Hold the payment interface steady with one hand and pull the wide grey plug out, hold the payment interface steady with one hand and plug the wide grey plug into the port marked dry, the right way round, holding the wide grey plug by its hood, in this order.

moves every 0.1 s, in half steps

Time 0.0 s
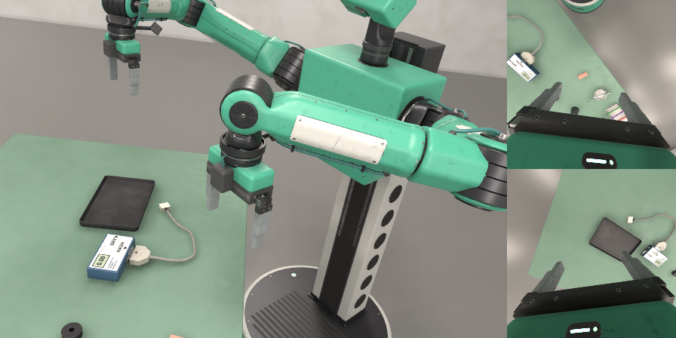C530 R426612537499600500564500424110e460573624 L507615399500600500564500423110e599573393

R502498500500500500475 L502498500500500500460
R505502491500506500500 L501502504502494500460
R507508479500518500500 L500510512504486497463
R507518460500532500500 L495520521507474493500
R508528442500544500500 L493528530511462490500
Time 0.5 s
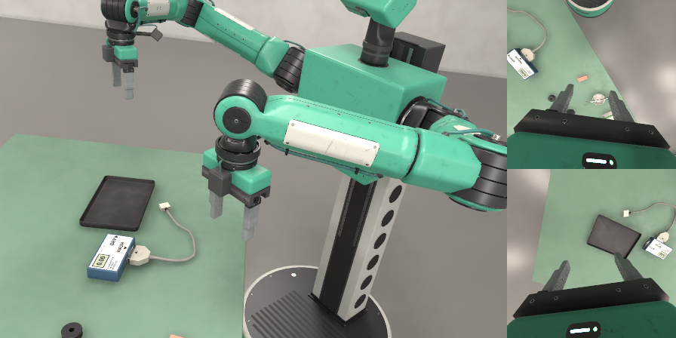C530 R427615531500600500551500414085e458572621 L506618403504600504574500433067e597574394

R509534434500552500500 L490532534512458490500
R511534431500554502500e483484438 L490534534513456492500
R513534431500554502500e485482436 L488534537513454494500
R513532431500554500500 L488534538515454493500
R511534431500554500500 L486534537515456495500
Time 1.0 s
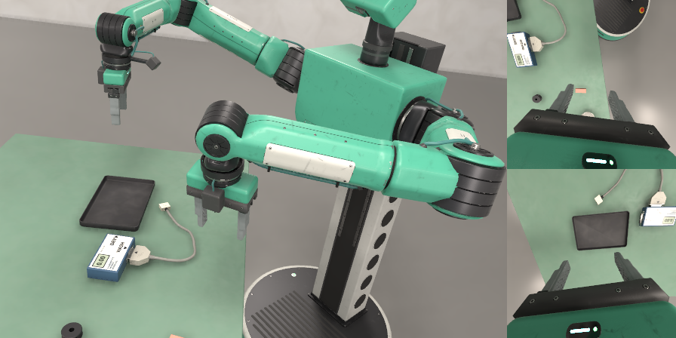C530 R430625513500600501504501400085e454569605 L502628412507598519595500468067e591578394

R510538429500554500500 L484534537516456497500
R510538427498556502500 L482536539516456497500e492522499
R510536429498554502500 L482534538516456499500e496518499
R512536429498554502500 L482536538516454501500e497528494
R512536429500554500500 L480536538516456501500e501532494
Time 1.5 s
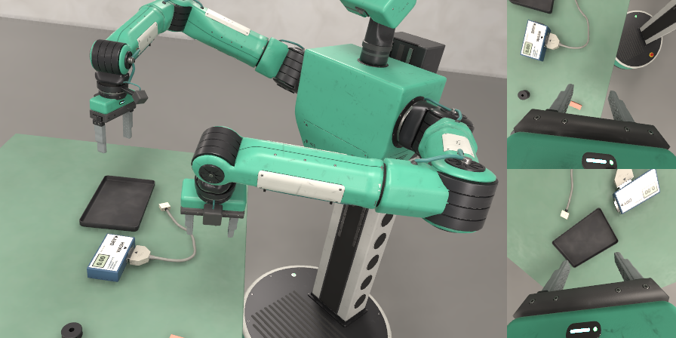C530 R431634496500600500460500408085e452568587 L497637421499595532600500505067e591584394

R512540427500554500500 L478536538517456503500e501526496
R512542425498554500500e502508416 L476538537517456505500e505528493
R512540425498554502500 L476538537515454506500
R512540425498554502500 L474540539515454508500
R513546423500554500500 L472542539513456508500
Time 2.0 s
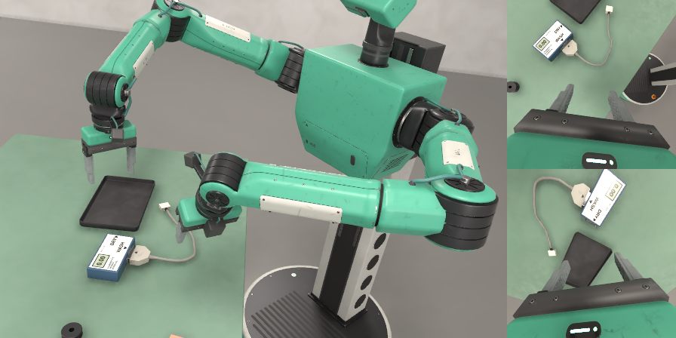C530 R435647474500600501418500443085e452570566 L489648432477588542588500548067e593590392

R511546421500554500500 L468544538514456510500
R512548417498554502500 L466546540514456510500
R514554414498554502500 L464550541512454512500
R514556414498550502500 L458552542510456512500
R514558414498548502500 L454558542508458513500e462508515
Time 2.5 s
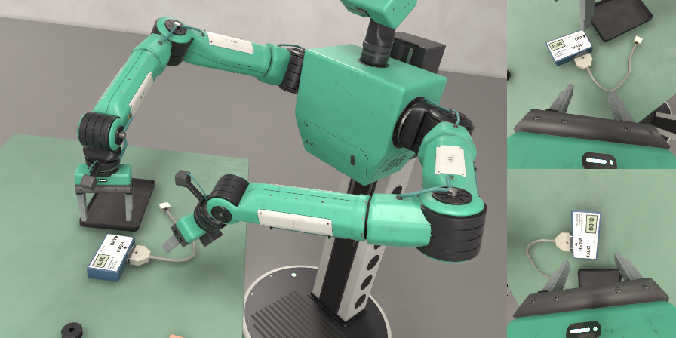C530 R438661451500600501401500487085e457579542 L479662442454581537562500579067e591596392

R515558420498540500500 L454560542508464511500
R513552433500528500500 L457550534506474509500
R510540452500518502500 L466540526503486506500
R508530466498508502500 L475528518499494504500
R505516483 L486516513498496502500
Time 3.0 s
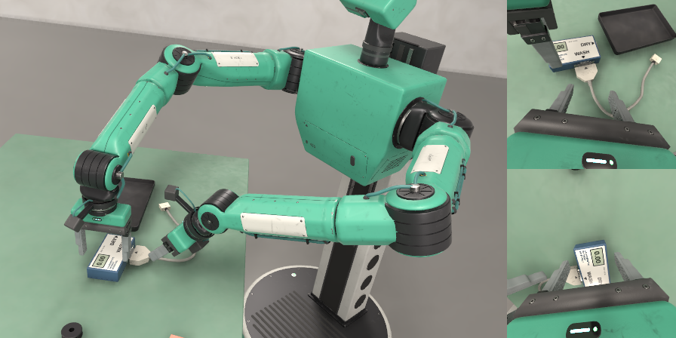C530 R441673436500600500400500507085e465591524 L469673448444577531548500588067e581598396

R503506493498500500500
L500500502
hold
hold
hold
R501496504 L503498504
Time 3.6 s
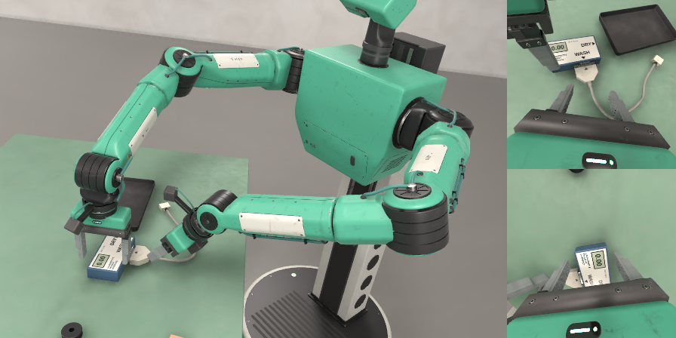C530 R441674436500600500400500507085e465592523 L469674449443577530547500588067e580599397

R503496506 L503496504
R503496506 L503496504
hold
hold
R500502502
R500524500
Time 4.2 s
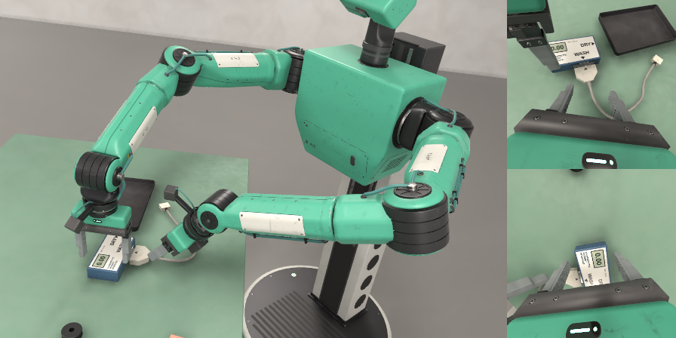C530 R441673436500600500400500507085e465592523 L469674449443577530547500588067e580598397

R500548498
R500554498e514540477
R500544500
R502522500500500502500
R503508504
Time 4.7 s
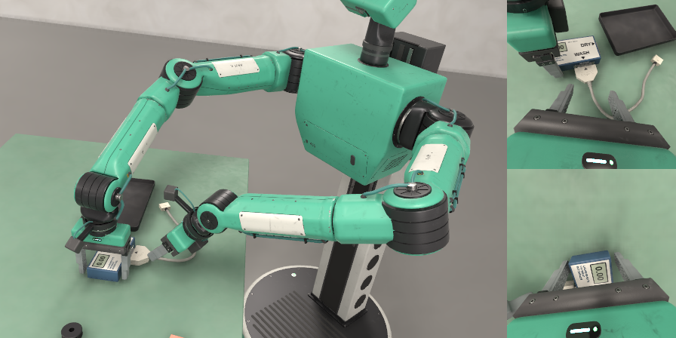C530 R440685436500600500400500507085e467599520 L469674449443577530547500588067e580598397

hold
hold
R502496502500500500471
hold
R502498502
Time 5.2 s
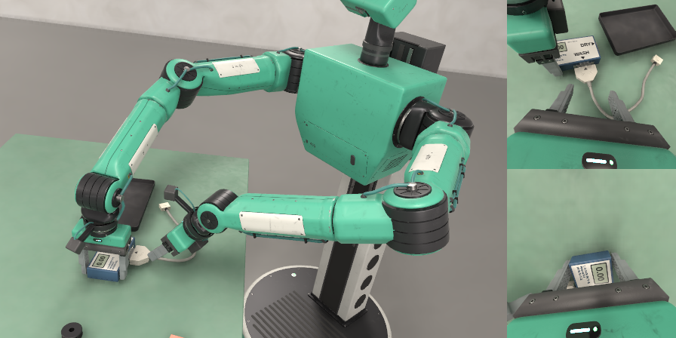C530 R440685436500600501400500507075e467598520 L469674449443577530547500588067e580598397

hold
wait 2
R501498504
R503498506500506500500
R504498510500512500500
R507498515500520500500
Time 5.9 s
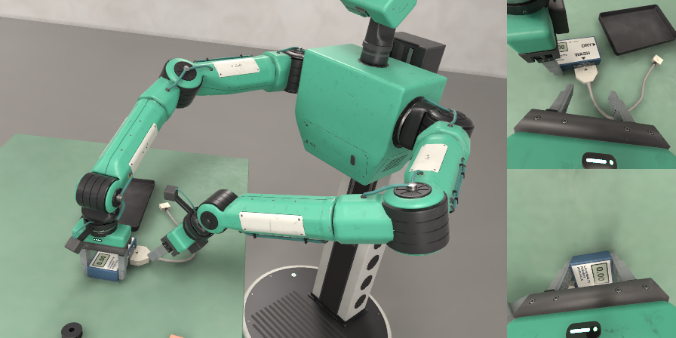C530 R440685436500600501400500510069e467598521 L469674449443577530547500588067e580598397

R507498519500526500500
R510500521500528500500
R512500520500530500500
R510500521500530500500
R510500521500528500500
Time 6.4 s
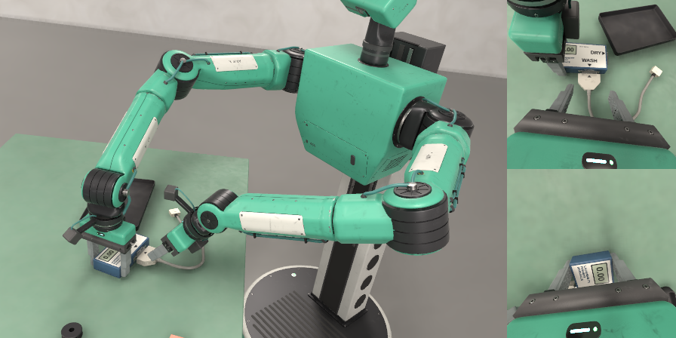C530 R442685441500600501406500535069e464594525 L469674449443577530547500588067e580598397

R509500519500522500500
R507500515500516500500
R504500510500510500500
R503500504
hold
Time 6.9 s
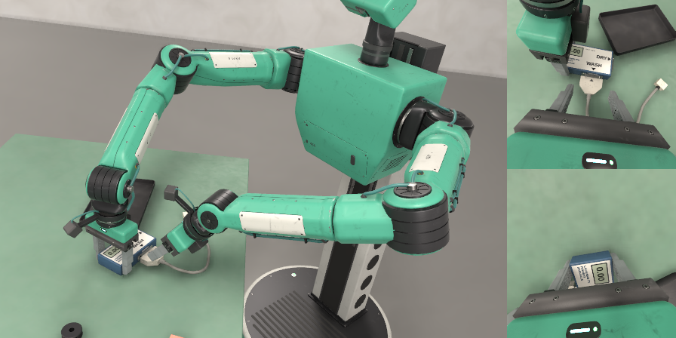C530 R443685443500600501412500547069e462592527 L469674449443577530547500588067e580598397

hold
hold
L497502505
L489508508
L484516511500502500500
L480522512
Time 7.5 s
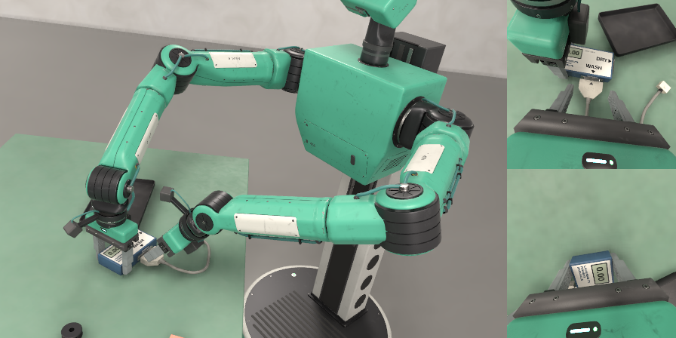C530 R443685443500600500412500547069e462592527 L467676450443577531548500588067e578600398

L480526512
L480526512500500500500
L486524511
L489520508
L493516505
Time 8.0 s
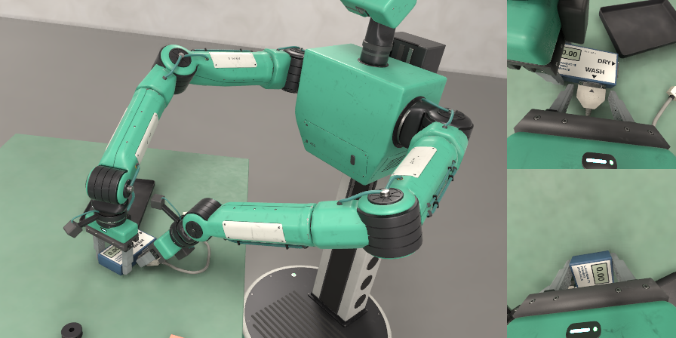C530 R443685443500600500412500547069e462592527 L462683452444577531548500588067e572605401

L495512505
hold
hold
hold
hold
L502498502500500500471
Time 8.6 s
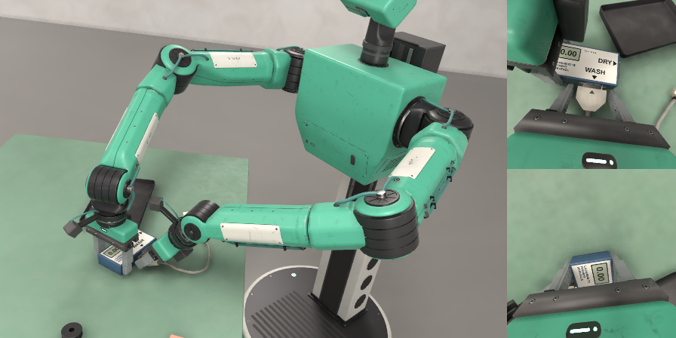C530 R443685443500600500412500547069e462592527 L461684453444577531548500588067e571606402

hold
hold
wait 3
L506498499
R500500502 L510498496
R498500502 L515498493
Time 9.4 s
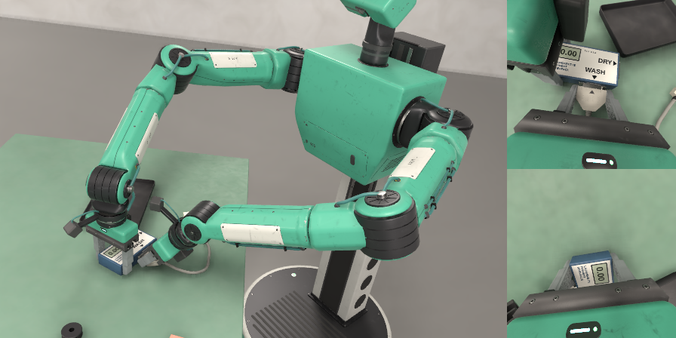C530 R443685443500600500412500548069e462592527 L461684453444576531548500587052e572606402

L521498490
R493500505 L525498490
L525500490
L527500489
R487502508501492504500 L530500487
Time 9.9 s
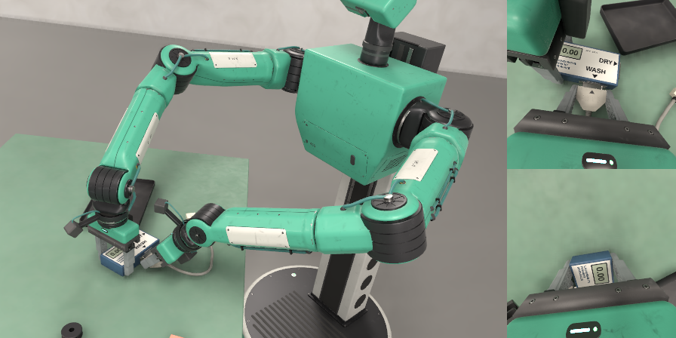C530 R445685443502600500414502550069e462592527 L464684451442575532548500588052e574606400

R489502508 L532500486
R502500500 L519496493
L512498502500492500500e498486500
L510498511500484500500
L511496518500474498500
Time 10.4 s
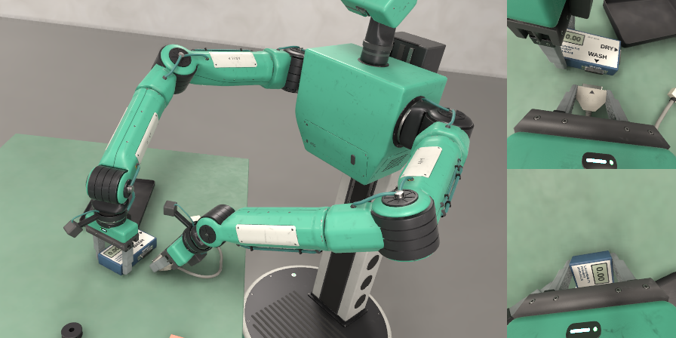C530 R443685444500600500412500547069e462592527 L469684450442577528543500590052e577602398

L515496526500466498500
L513496528500460500500
L511496529500460502500
L507494527500460502500
L505494528500460500500
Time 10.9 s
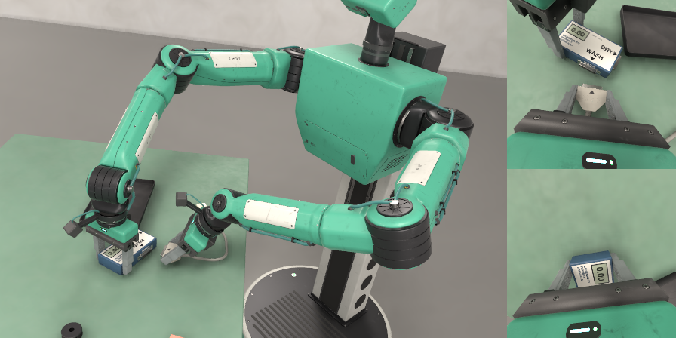C530 R443685444500600500412500547069e462592527 L472683456436577507511500599052e576609399

L503496530500460500500e467532524
L499496531500462500500e460526529
L497498531500462500500e457526534
L495498529500460500500e454524538
L492498528498460500500
